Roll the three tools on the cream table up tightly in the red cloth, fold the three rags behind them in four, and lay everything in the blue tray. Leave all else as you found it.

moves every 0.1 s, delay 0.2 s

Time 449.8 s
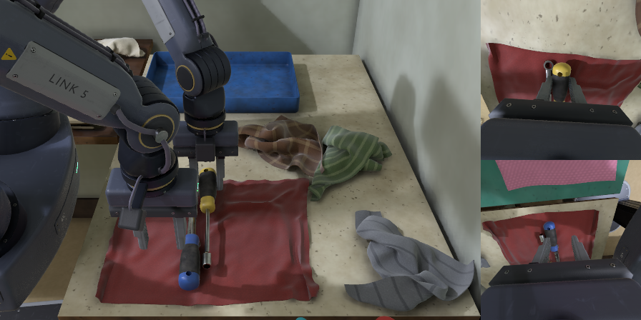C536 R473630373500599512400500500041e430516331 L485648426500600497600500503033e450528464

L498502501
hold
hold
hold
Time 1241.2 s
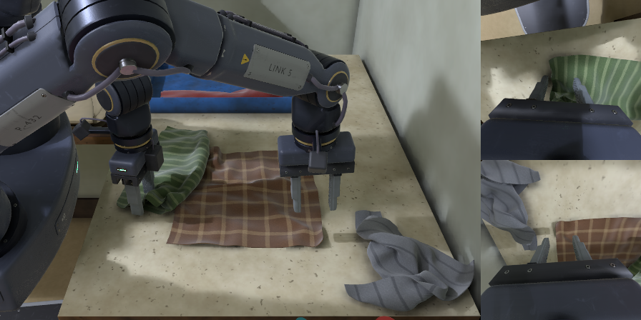C536 R531636400508600499400508500046e472541358 L456652422502600500521500598050e433520439

hold
L499502501
hold
hold
hold
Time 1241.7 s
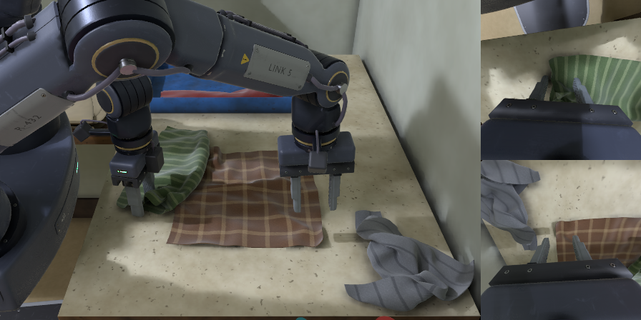C536 R531636400508600499400508500046e472541358 L456653422502600500521499598050e434521439

hold
L499502500500500500493
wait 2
L499502501499500500504
hold
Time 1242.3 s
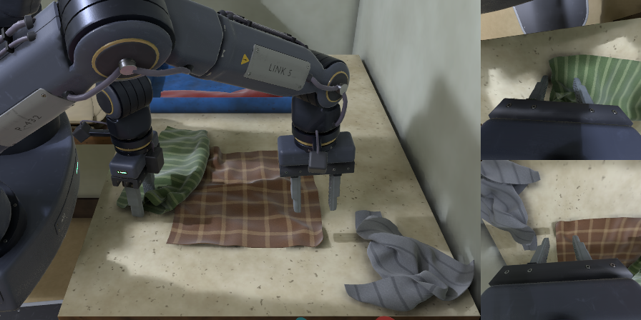C536 R531636400508600499400508500046e472541358 L456653422502600501521499598050e434521438

L499502500499500500493
hold
hold
L499501500499500500493
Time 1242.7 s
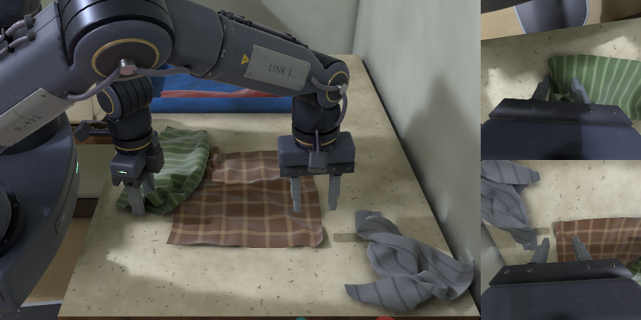C536 R531636400508600499400508500046e472541358 L456653422502600501521499598038e434521438

hold
L498502500499500500497
hold
hold
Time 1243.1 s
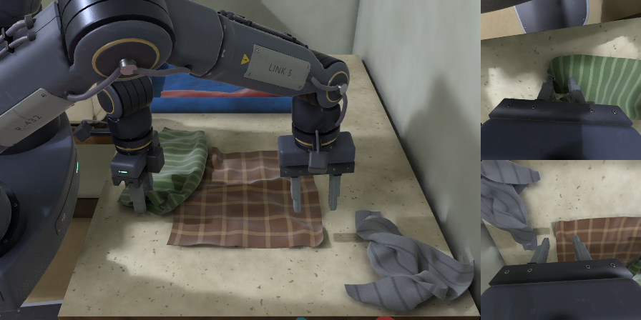C536 R531636400508600499400508500046e472541358 L456653422502600500521500598028e434521439

hold
L499502501500500500500
hold
L499502500500500500505
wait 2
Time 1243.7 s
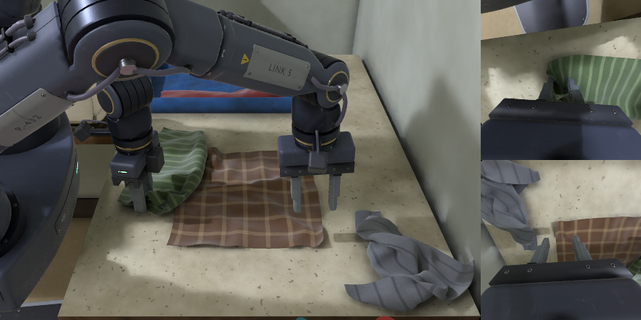C536 R531636400508600499400508500046e472541358 L456653422502600501521499598028e434521438

hold
L498502500499500500504
L498502501499500500497
hold
hold
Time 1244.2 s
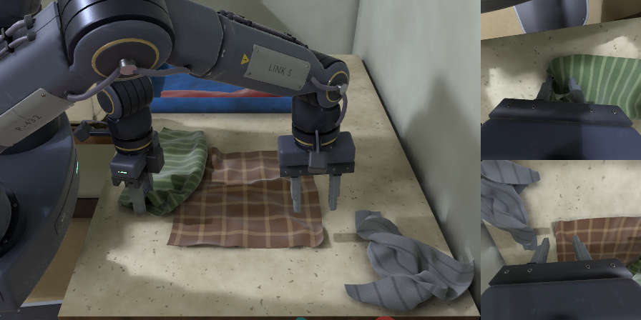C536 R531636400508600499400508500046e472541358 L456653422502600500521499598033e434521439

L499502501500500500493
hold
L499502500500500500493
hold
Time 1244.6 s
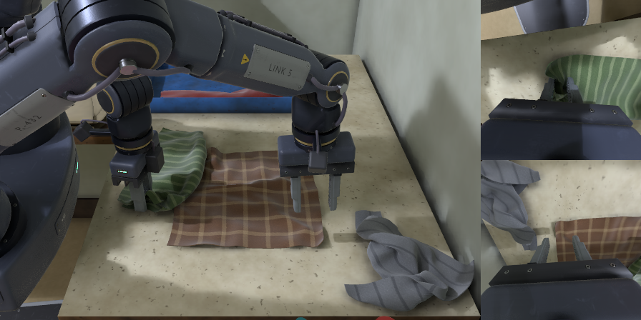C536 R531636400508600499400508500046e472541358 L456653422502600500521499598024e434521439

L499502500499500500493
hold
L498502501500500500495
hold
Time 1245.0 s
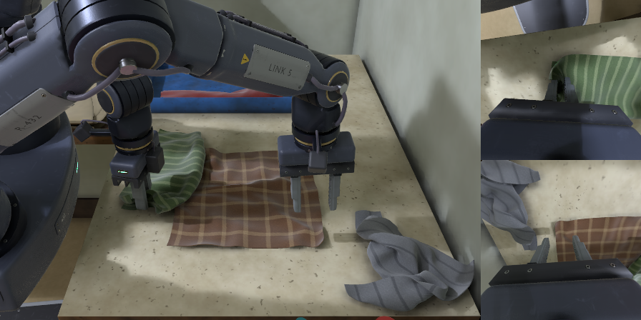C536 R531636400508600499400508500046e472541358 L456653422502600500521500598012e434521439

hold
hold
L498502500499500500496
L498502500499500500504
hold
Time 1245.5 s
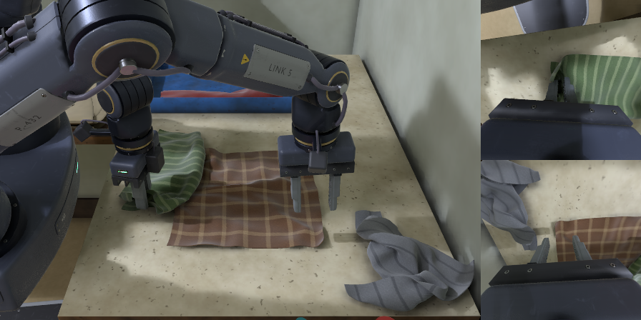C536 R531636400508600499400508500046e472541358 L456653422502600500521499598010e434521439

L499502500500500500500
hold
hold
hold
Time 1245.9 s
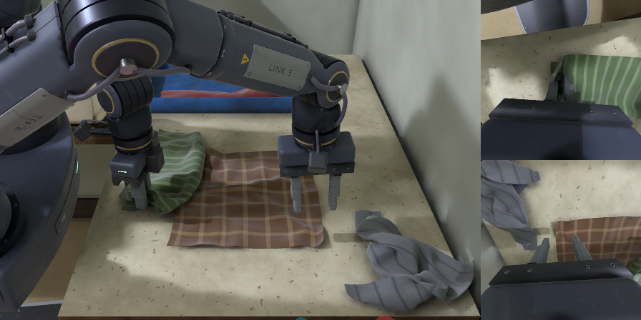C536 R531636400508600499400508500046e472541358 L456653422502600500521500598011e434521439

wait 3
L499500501
L499498502499500500500
L499494502498500499500
L499490503497500499500
L499486505497500499500
L500484507496500500500
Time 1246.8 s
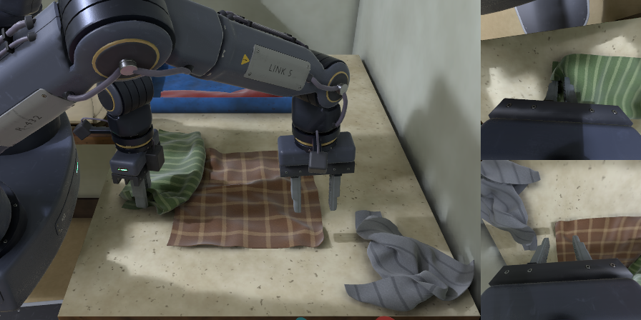C536 R531636400508600499400508500046e471541358 L456651422502600498521501598011e433519442

L501482510495499500500
L501481513494499500500
L501480515494499500500
L502480516493499500500
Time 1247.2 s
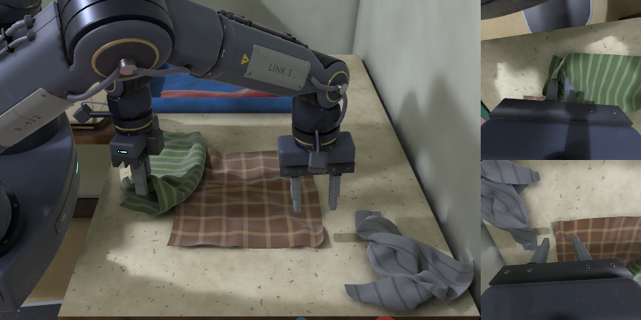C536 R531636400508600499400508500046e471541358 L457644426503600491520508598011e430514454

L503480518493499500500
L503482518493499500500
L502485518493500500500
L502487519493500500500
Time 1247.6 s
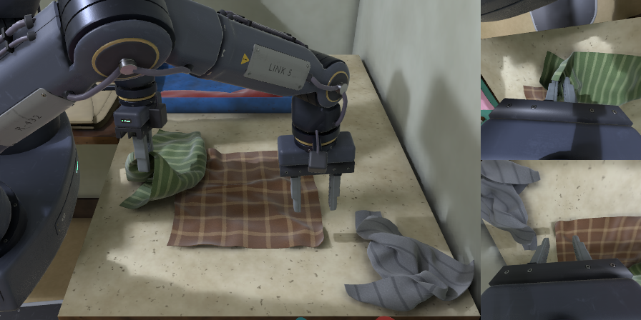C536 R531636400508600499400508500046e471541358 L458637432503598482519517597011e425511471

L502489519493499500500
L503490519493499500500
L503491519493500500500
L503490520494500500500
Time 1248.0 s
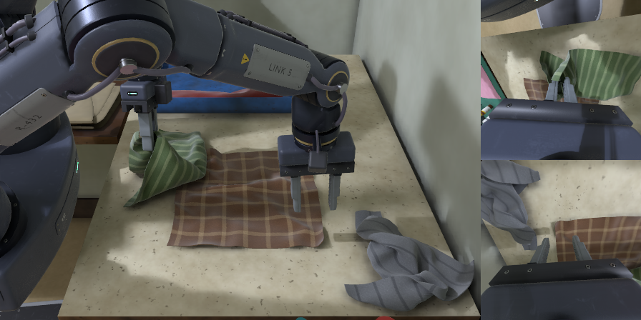C536 R531636400508600499400508500046e471541358 L459632440503596472518527595011e420512484

L502491518494499500500
L501493515495499500500
L501495510496500500500
L501496506
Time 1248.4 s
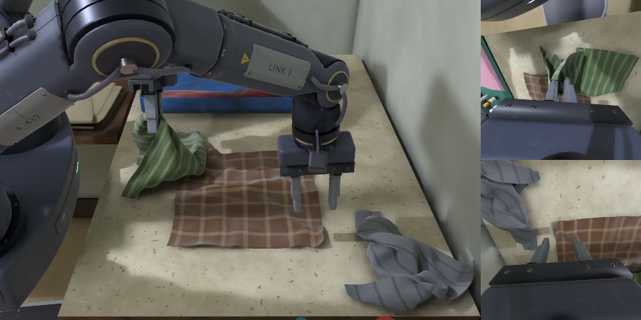C536 R531636400508600499400508500046e472541358 L461628448503593464517535592010e415512492

L500498503499500500500
hold
hold
hold
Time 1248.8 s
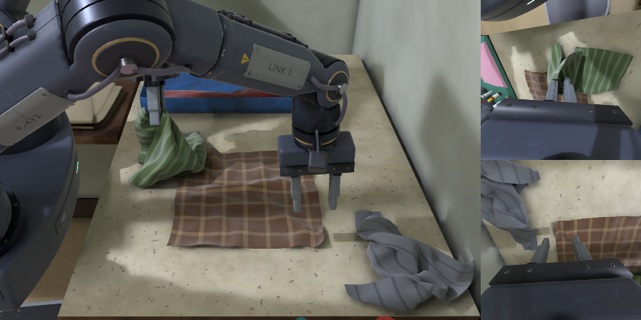C536 R531636400508600499400508500046e472541358 L461627450503592461518538591010e414512494

hold
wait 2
L500500497501500500500
L500500494502500500500
L501500489504500500500
